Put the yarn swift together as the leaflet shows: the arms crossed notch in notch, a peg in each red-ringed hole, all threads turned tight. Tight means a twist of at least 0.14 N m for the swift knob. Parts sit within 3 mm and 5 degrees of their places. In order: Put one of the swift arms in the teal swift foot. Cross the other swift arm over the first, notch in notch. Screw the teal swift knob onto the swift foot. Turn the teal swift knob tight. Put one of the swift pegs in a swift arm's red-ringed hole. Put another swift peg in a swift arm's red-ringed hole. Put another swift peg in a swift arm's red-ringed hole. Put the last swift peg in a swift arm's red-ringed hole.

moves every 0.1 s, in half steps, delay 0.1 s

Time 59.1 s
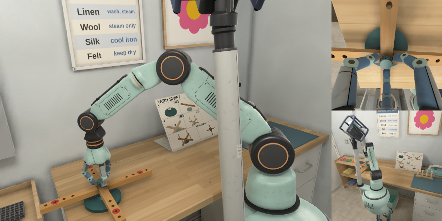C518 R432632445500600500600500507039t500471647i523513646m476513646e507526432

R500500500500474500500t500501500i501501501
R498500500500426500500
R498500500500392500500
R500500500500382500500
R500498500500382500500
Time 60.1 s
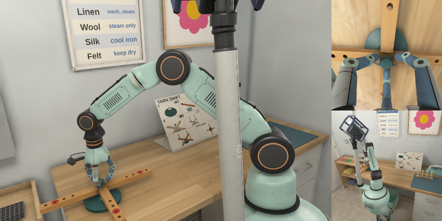C518 R432632445500600500481500598041t500472647i525514647m476514646e507526432

R500500500498382500500
R500500500498382500500
R500500500500382500500
R500500500500380500500
R500500500500382500500
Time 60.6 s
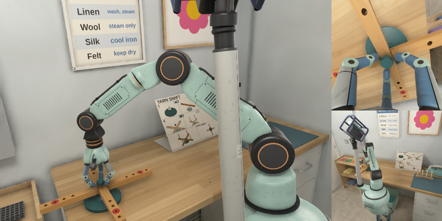C518 R432632445500600500403500526041t500472647i525514647m476514646e506526432

R500500500500380500500
R500500500500382500500
R500500500500380500500
R500500500500382500500
R500500500500382500500
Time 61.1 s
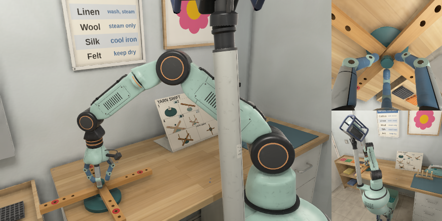C518 R432632445500600500434500425041t500472647i525514647m476514646e507526432

R500500500500382500500
R500500500500384500500
R500500500500382500500
R500500500500380500500
R500500500500382500500
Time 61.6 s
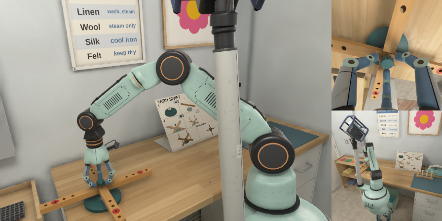C518 R432632445500600500538500408041t500472647i525514647m476514646e507526432

R500500500500380500500
R500500500500408500500
R500500500500454500500
hold
hold
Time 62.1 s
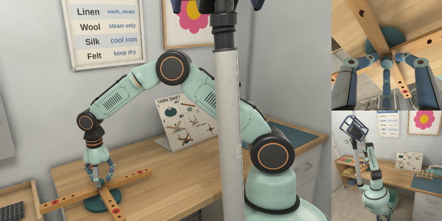C518 R432632445500600500592500460041t500472647i525514647m476514646e506526432

Rt500505500i495497500m504498500
hold
Rt500505500i495497500
Rt500505500i495497500m504498500
Rm504498500
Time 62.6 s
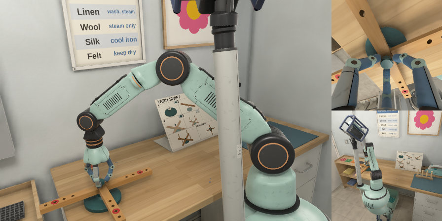C518 R432632445500600500591500460031t500477647i520512647m479512646e506526432

Rt500502499i496498498m503498499
R500500500500508500500t500508496i489494494m510494495
R500500500500550500500t500512495i485491492m514492493
R500500500500594500500t500513494i484491491m515491492
R500498500500616500500t500515493i479489488m519488489
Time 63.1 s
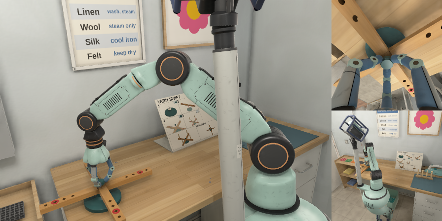C518 R432632445500600500578500438023t500481646i517509646m483511646e506526433

R500498500500618500500t500515492i478490487m519487488
R500498500502618500500t500515493i479490488m518488489
R498498500502618500500t500514493i479491488
R498498500500622500500i479491489m517488490
R498498500500622500500
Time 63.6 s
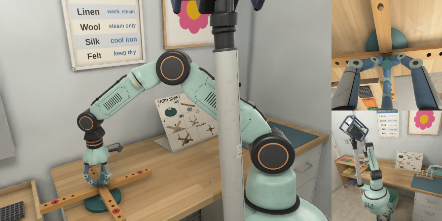C518 R432632445500600500479500402022t500481645i517508646m483511645e506526432

R498498500500618500500
R498498500500620500500
R498498502500618500500
R498498502500618500500i479492489m516488490
R498498502500620500500
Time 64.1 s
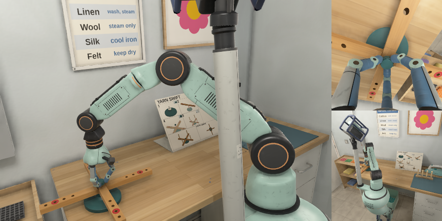C518 R432632444500600500403500476022t500481645i517508646m483511645e506526432

R498498502500620500500
R498498502502618500500
R500498504502620500500
R500498504500618502500
R500498504500620502500
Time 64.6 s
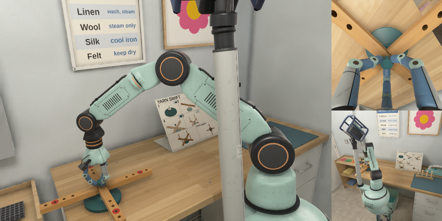C518 R432632444500600500435500576022t500481646i517508646m483510645e506526432

R500498502500620500500i480493489m517488490
R502498502500620498500
R502498502500620500500
R502498502502620500500
R502498502502618500500
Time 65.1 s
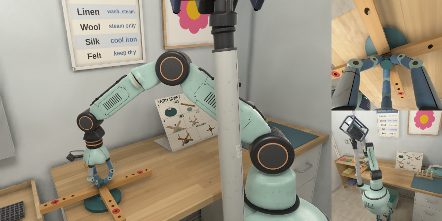C518 R432632445500600499541501591022t500481646i516508646m482509645e506526433

R502498500500620500500
R502498500500618500500
R500498500500612500500
R500498500500570500500
R500498500500524500500
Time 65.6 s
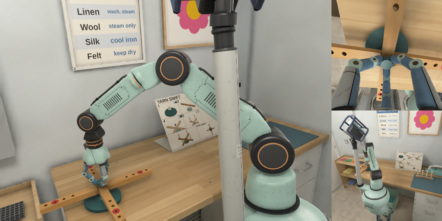C518 R432632445500600500599500510022t500481645i516509646m482510646e506526433

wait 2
Rt500511495i485495493m514491492
Rt500504499i495498498m505497498
Rt500499500i501500500m499500500
Rt500497500i503501500m498501500
Rt500495500i504502500m496502500
Rt500493500i507504500m494503500
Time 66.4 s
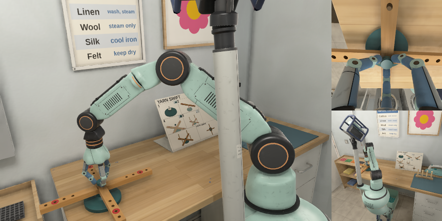C518 R432632445500600500600500506028t500478646i519510646m480511646e506526432

Rm496503500
Ri504503500
R500500500500492500500
R500500500500450500500m500500501
R500500500500406500500t500500501
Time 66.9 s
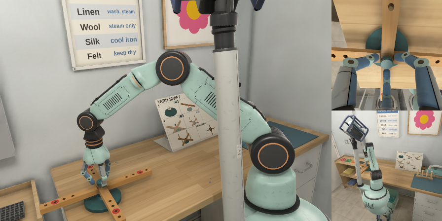C518 R432632445500600500599500514040t500472646i525514646m476514646e506526432

R500500500500388500500
R500500500500380500500
R500500500500380500500
R500500500500380500500
R500500500500380500500
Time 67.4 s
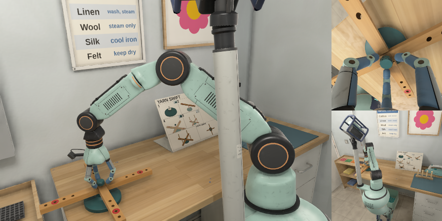C518 R432632445500600500537500593040t500472647i525514646m476514647e506526432

R500500500500380500500
R500500500500382500500
R500500500500380498500
R500500500500382498500
R500500500498382500500
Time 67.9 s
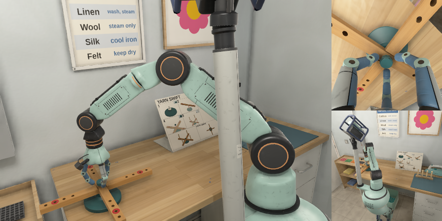C518 R432632445500600500431500573040t500472647i525514646m476514647e506526432

R500500500498384500500
R500500500500380500500
R500500500500382500500
R500500500500382500500
R500500500500380500500
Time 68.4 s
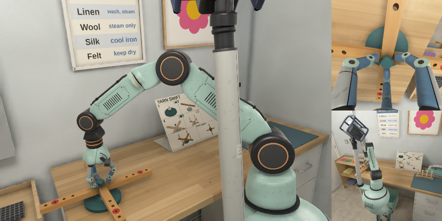C518 R432632445500600500404500471040t500472647i525514646m476514647e506526432

R500500500500380500500
R500500500500380500500
R500500500500382500500
R500500500500382500500
R500500500500382500500
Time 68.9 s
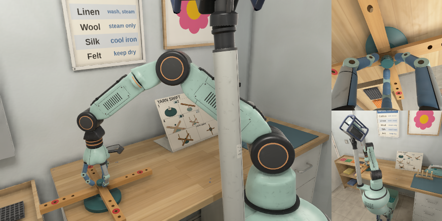C518 R432632445500600500484500401040t500472647i525514646m476514647e506526432

R500500500500380500500
R500500500500382500500
R500500500500382500500
R500500500500390500500
R500500500500432500500
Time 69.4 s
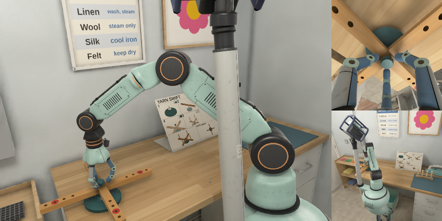C518 R432632445500600500582500442040t500472647i525514646m476514647e506526432

R500500500500476500500
hold
hold
Rt500506500i497498501m505497500
hold
Rt500506499i496498500m505497499
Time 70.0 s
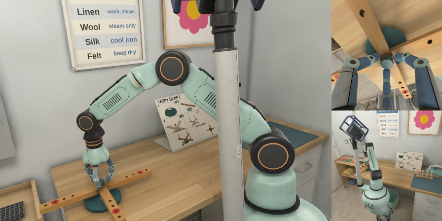C518 R432632445500600500592500460036t500475647i524514647m478513647e506526432

Rt500504500i495497500m504498500
Rt500501499i498499499m502499499
Rt500507497i491495496m510494496
Rt500512494i485492492m516491491
Rt500509496i490494495m512493494
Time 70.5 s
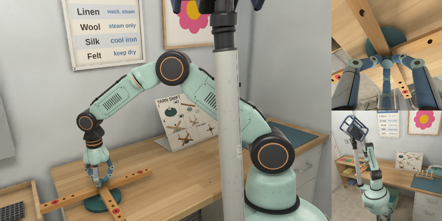C518 R432632445500600500591500460025t500480646i518510645m482510646e506526432

R500500502500508500500t500510496i489493495m514492493
R502500502500548500500t500512495i486492493m517491491
R502500502500594500500t500514494i483490491m520489489
R502500500500616500500t500515492i481490489m521488487
R502500500500618500500t500517492i479489488m523487486
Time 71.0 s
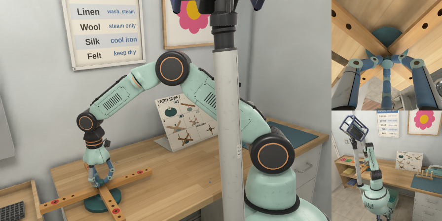C518 R432632445500600500563500422023t500482645i517510645m483510646e506526433

R502498500500618500500
R500498500500618500500t500516492
R500500500500616498500i480489488m521487487
R500500500500618498500t500515493i480490489m520488488
R500498500500620500500t500514493i481490489m519488488
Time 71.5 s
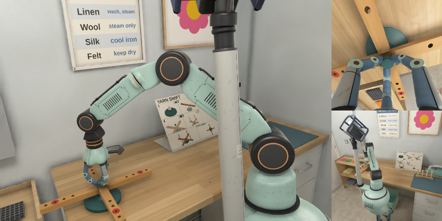C518 R432632445500600500459500409022t500482645i518510645m483510646e506526433

R500498500502620500500
R500500500500620500500i481491490m518489489
R498500500500618500500
R498498500500620500500
R498498500502618500500
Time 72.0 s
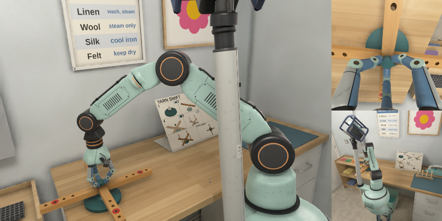C518 R432632445500600500400500498022t500481646i518509645m483510646e506526433

R498500500502620500500
R498500500500618502500
R498498502500618502500
R498498502500618500500
R498500502502618500500
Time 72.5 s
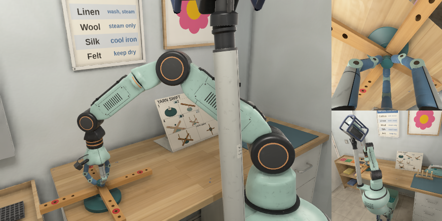C518 R432632445500600499454501589022t500481646i517509645m483509646e506526433

R498500502502620500500
R498498502500620500500
R498500502500620500500
R500500502502618500500
R500498502502620500500m520490489
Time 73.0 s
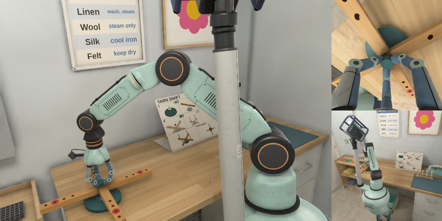C518 R432632444500600499559500580022t500481646i517510645m483509646e506526432

R500500502500620500500
R500500502500612500500
R500498502500570500500
hold
R500498502500504500500
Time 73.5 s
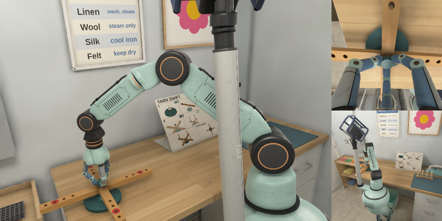C518 R432632444500600499600500507022t500481645i517510645m483510646e506526433

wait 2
Rt500511495i486493493m515492492
Rt500504499i495497498m505497498
Rt500499500i501500500m499500500
Rt500497500i503502500m498501500
Rt500495500i504502500m496502500
Rt500493500i506504500m495504499
Ri504503501m495504500
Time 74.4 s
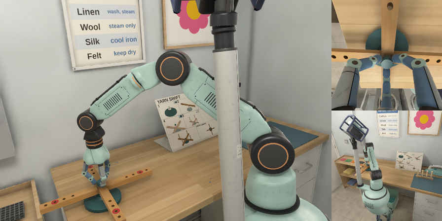C518 R432632445500600499600500506029t500478646i520511645m479511647e506526433

Ri503502501m497502500
R502502500500492500500
R502502500500450500500
R500500500500406500500
R500500500500386500500t500499500
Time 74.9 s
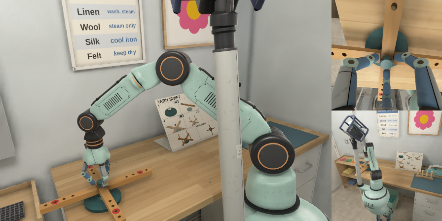C518 R432632445500600499598500522040t500472646i524514646m475514646e506526433

R500500500500380500500
R500500500500380500500
R500500500500380500500
R500500500500380500500
R500500500500384500500
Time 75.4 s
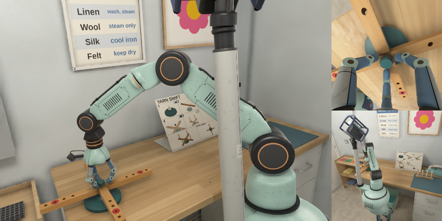C518 R432632445500600500524500597040t500472646i524514646m475514646e506526432

R500500500500384500500
R500500500498382500500
R500500500498382500500
R500500500500380500500
R500500500500382500500
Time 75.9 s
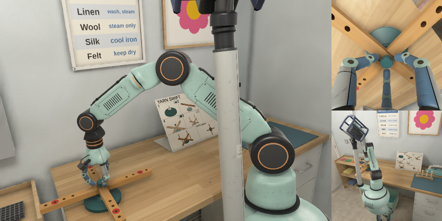C518 R432632445500600499424500565041t500471646i524514646m475514646e506526433

R500500500500384500500
R500500500500382500500
R500500500500380500500
R500500500500380500500
R500500500500380500500
